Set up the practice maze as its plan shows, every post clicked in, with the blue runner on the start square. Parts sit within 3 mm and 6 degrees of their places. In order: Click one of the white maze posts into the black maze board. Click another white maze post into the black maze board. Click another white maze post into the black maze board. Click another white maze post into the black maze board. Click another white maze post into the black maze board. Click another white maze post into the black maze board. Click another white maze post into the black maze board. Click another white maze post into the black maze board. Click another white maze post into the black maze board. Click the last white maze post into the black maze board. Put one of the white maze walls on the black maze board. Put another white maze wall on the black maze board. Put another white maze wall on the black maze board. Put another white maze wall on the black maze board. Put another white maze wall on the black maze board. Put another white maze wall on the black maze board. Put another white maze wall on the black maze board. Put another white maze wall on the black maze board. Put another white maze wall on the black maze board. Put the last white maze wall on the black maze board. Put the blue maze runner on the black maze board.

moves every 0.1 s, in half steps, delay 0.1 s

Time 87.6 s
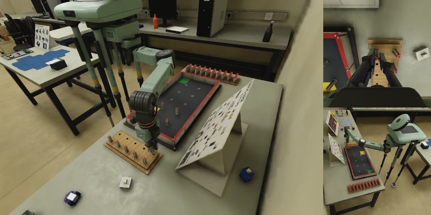C540 R483638347500600500443500418011e503581436

R522436582
R530476617
R537498635
R536500637
R535500642
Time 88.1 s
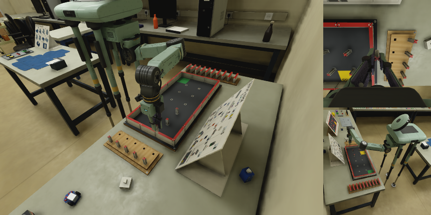C540 R489626369501600498443499418011e520573455

R536500640
R536502640
R535502639
R536502640
R536500640
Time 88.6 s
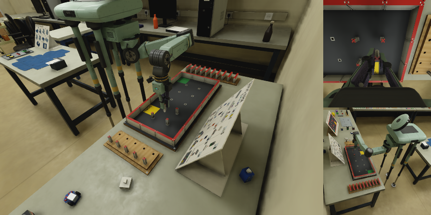C540 R498626406500600498443499418011e534572489

R536500640
R534504636
R532520625
R527534603
R516542562
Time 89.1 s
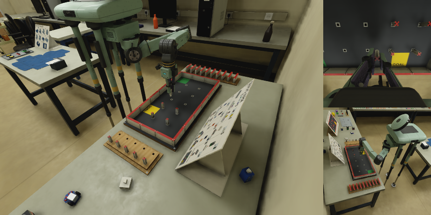C540 R507628441500600499443499418011e534576527

R506540523
R501528503503498499500
R500512500
hold
R500500500
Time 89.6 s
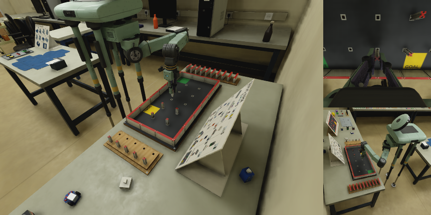C540 R509636448500600500444500417011e533581536

hold
hold
R494514501
R492528502
R492530502
R496522502
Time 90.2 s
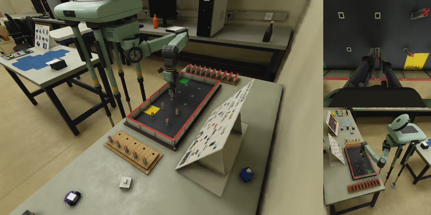C540 R509638449500600500444500417011e533582536

R499518502
R500518500
R500518500
R500518500
R500516500
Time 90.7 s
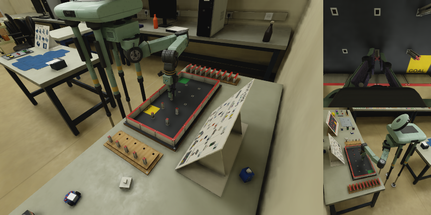C540 R508644449500600500444500417011e533585536

R500516500
R500508500
R500500500
R500498500
hold
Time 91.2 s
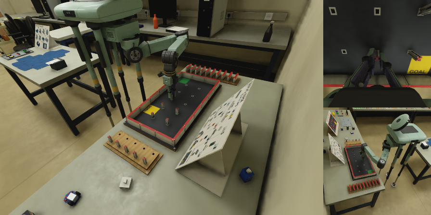C540 R508644449500600500443500417011e533585536

hold
R500498500500502500514
hold
hold
hold
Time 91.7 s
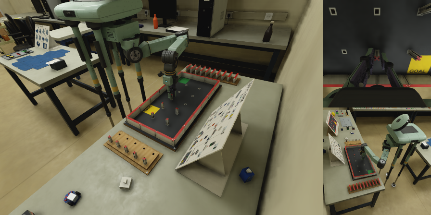C540 R508644449500600500443500418022e533585536

hold
hold
R500490500
R500474500
R489456488
R471440468
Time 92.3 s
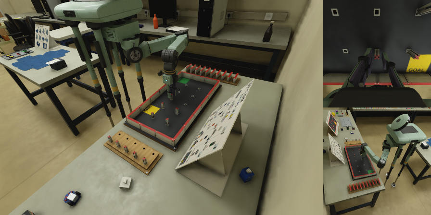C540 R508642449500600500443500418025e533584536

R445448442
R421474416
R405494398
R403502397
R402502395
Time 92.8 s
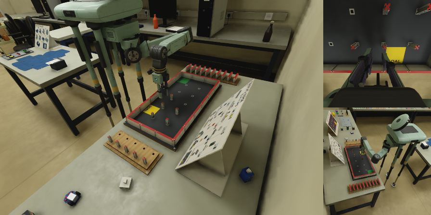C540 R492632432500600500443500418025e536575511

R400500394
R402500398
R400500394
R400500394
R402500395
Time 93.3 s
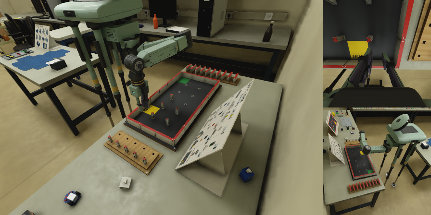C540 R466632405500600501443501418025e528570471

R403500397
R401502393
R403502397
R409502403
R432506425
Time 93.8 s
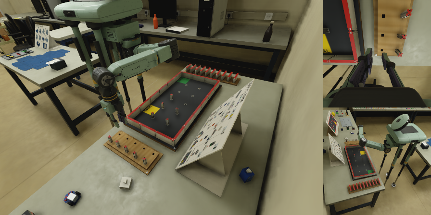C540 R440632378500600501443501418025e505571440

R459516453
R484520477
R496514492
hold
R502502501
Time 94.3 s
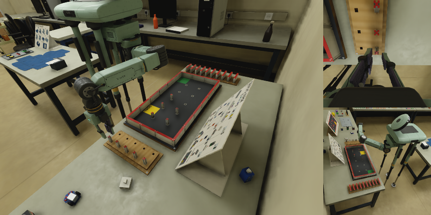C540 R430635367500600501443501418025e493574430

hold
hold
hold
R501516498
R501530498
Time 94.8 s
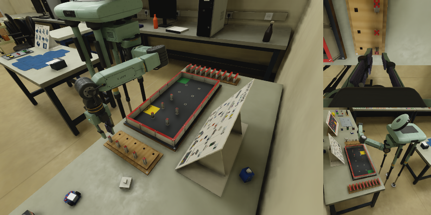C540 R430635367500600500443500418025e494574431

R500538500
R502534501500500500475
R502522501
R500508500
hold
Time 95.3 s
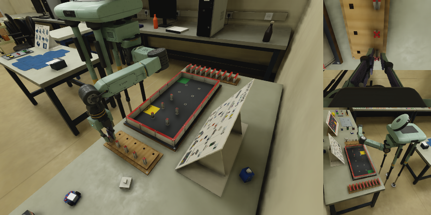C540 R430643367500600500443500418013e494577430

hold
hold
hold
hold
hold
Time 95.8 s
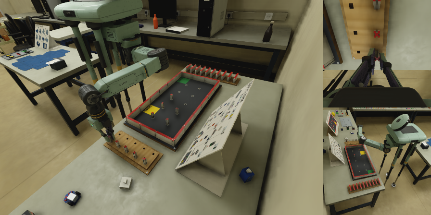C540 R430643367500600500443500418011e494577430

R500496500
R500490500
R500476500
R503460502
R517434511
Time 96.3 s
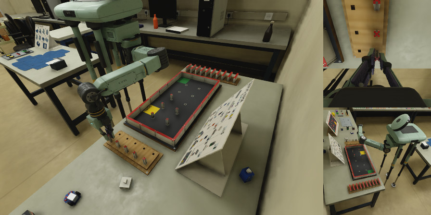C540 R430640367500600500443500418012e494576430

R537418525
R570440547
R601476568
R616498578
R617500581
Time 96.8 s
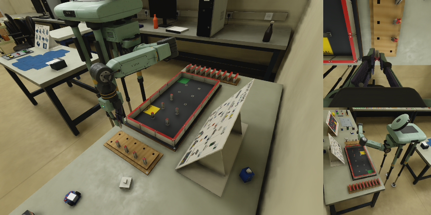C540 R447626378500600499443499418012e506569442

R618502582
R621502581
R620502580
R617502581
R615500580
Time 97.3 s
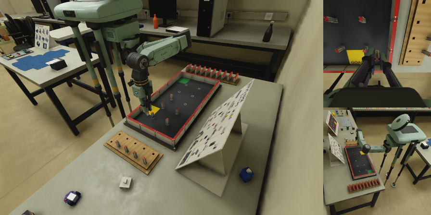C540 R478626399500600499443499418011e528569471

R620502580
R620502580
R618502579
R620500580
R617504581
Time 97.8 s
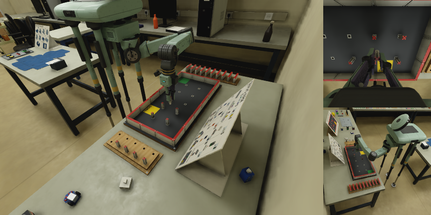C540 R509626420500600500443499418011e536573503

R602518571
R586534558
R553542536
R520540513
R503526499
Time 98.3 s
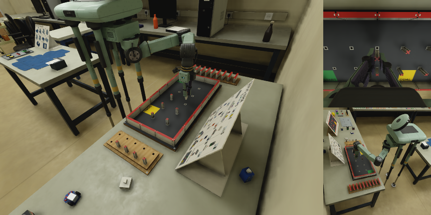C540 R530633434499600500443499418011e536580524

R499512497
hold
hold
R500500500
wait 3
R494514501
R491526503
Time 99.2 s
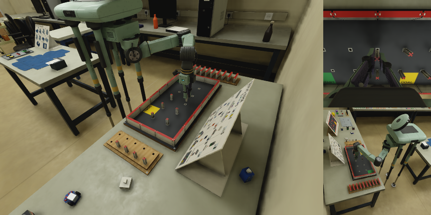C540 R530636434500600500443500418011e536582524

R493530503
R496524502
R497520501
R500518500
R500516500
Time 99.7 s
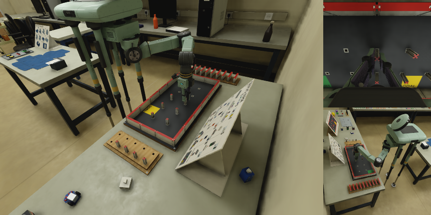C540 R528642435500600500443500418011e536585525

R500518500
R500516500
R500516500
R500510500
R500500500
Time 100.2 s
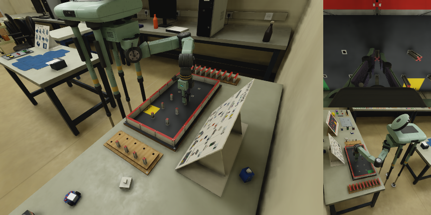C540 R529644435500600500443500418011e536586525

R500498500
hold
hold
R500496500500498500514
hold
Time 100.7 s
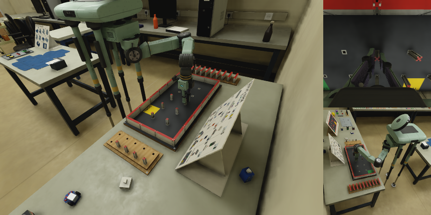C540 R529644435500600500443500418011e536586525

R500498500500500500500
hold
hold
hold
R500490500
R500474500
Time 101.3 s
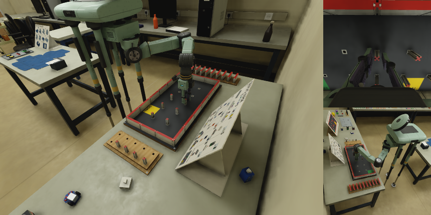C540 R529644435500600500443500418025e536586525

R488454489
R465442469
R436450445
R409472420
R395494408
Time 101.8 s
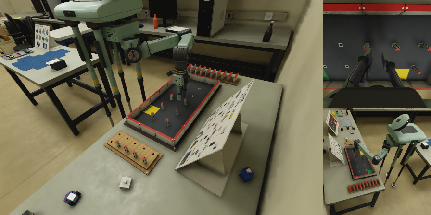C540 R519632427500600500443500418025e537579518

R389502404
R390500405
R389500404
R392500406
R390500402
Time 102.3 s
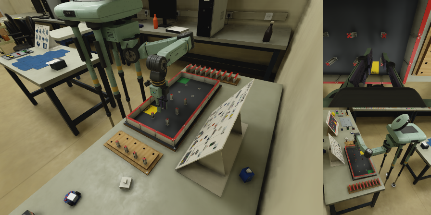C540 R490632402500600501443501418025e534575485

R395500405
R392500406
R392500406
R390500405
R395502408
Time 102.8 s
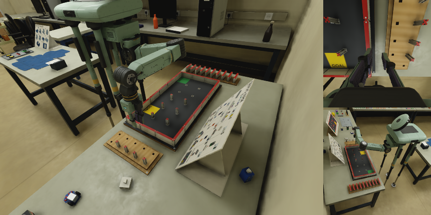C540 R462632377500600501443501418025e518574452

R402502413
R423506429
R451516455
R483518479
R497512493
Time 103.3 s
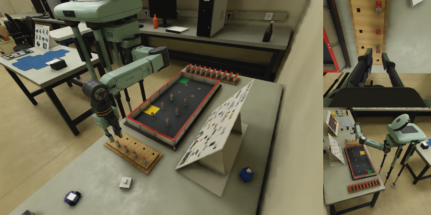C540 R441634359500600501443501418025e496576431

R501506498
hold
hold
hold
hold
R500514500
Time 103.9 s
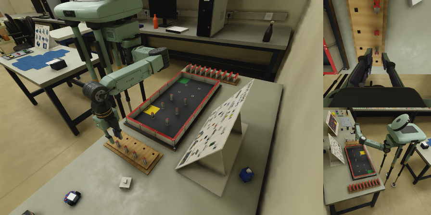C540 R441635359500600500443500418025e496577431

R500530500
R503538499
R502534501500500500475
R500522500
hold
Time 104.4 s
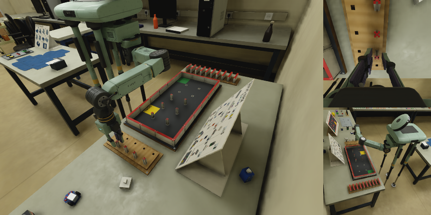C540 R442642359500600500443500418024e496580431

hold
hold
hold
hold
hold
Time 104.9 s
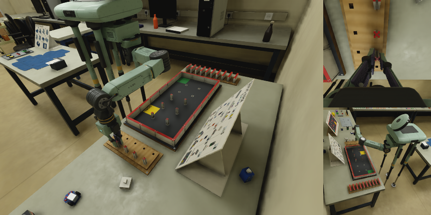C540 R441643359500600500443500418012e496580431

hold
R500496500
R500490500
R500476500
R502460504
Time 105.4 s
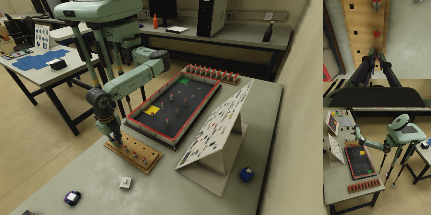C540 R441642359500600500443500418011e496580431

R512434518
R526418537
R553440569
R574476598
R586498613
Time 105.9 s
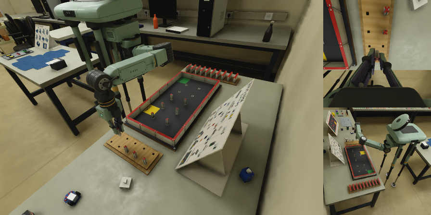C540 R447627367500600499443499418011e503572438

R590502618
R586502616
R585502615
R587502618
R586500616
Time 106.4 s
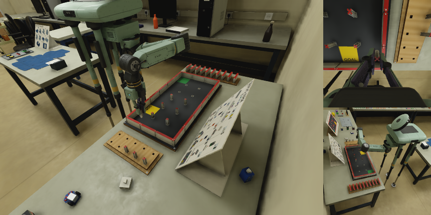C540 R470626397500600499443499418011e527570468

R587502618e542518642
R586502616e531526644
R588502617
R587500618
R583502616
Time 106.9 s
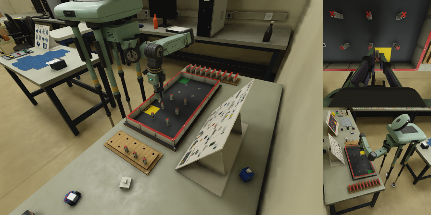C540 R492626427500600499443499418011e537575506

R588502617e474526654
R588500617e452496654
R583502613e442496640
R578516606
R566534588
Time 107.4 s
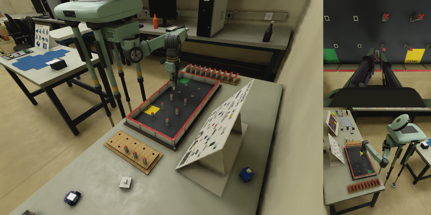C540 R514626457500600499443499418011e528579546

R539544553
R514540519
R502528501
hold
R500504500
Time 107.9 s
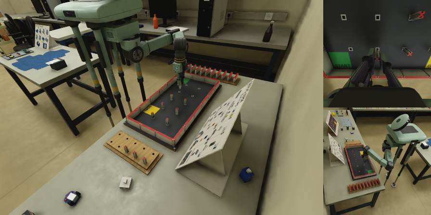C540 R524635469500600500443500418011e521587559

hold
hold
hold
R494512501
R492526502
R493530503
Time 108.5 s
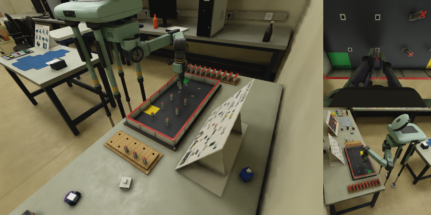C540 R523636469500600500443500418011e521588559

R496524502
R497518501
R498518499
R500518500
R500518500
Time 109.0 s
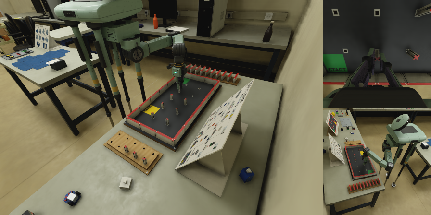C540 R522643469500600500443500418011e521591560

R500516500
R500516500
R500508500
R500500500
R500498500
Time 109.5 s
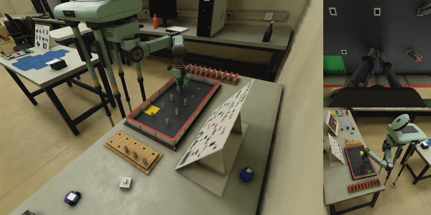C540 R522644469500600499443500418011e521592560

hold
hold
R498498499500500500514
hold
R500498500
hold
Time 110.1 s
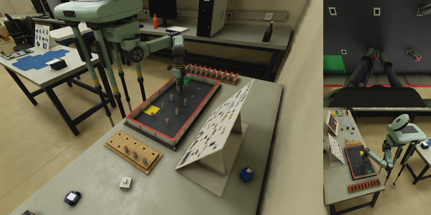C540 R522644469500600499443499418018e521592560

hold
hold
R500490500
R500476500
R493456488
R481440468
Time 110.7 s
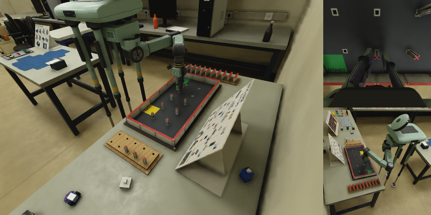C540 R522642469500600500443500418025e521590560

R463446437
R445472406
R434494386
R430502378
R432502382500500500500
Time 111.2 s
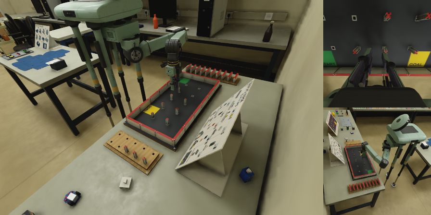C540 R511632451500600500443500418025e532581538

R430500381
R429500380
R428500377
R429500380
R430500381
